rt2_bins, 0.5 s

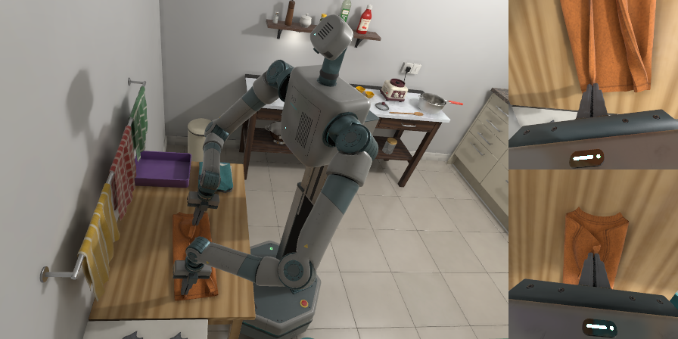R 474 -106 60, 20 -6 -98, -94 26 -21, 3. L 612 180 34, 18 -5 -98, -95 26 -18, 2. Base. Camera 811 823 1238, -41 -64 -65, -89 43 13

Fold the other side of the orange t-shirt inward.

0 119 130 108 131 140 128 255 127 129 120 130 135 128 253 128 128 128
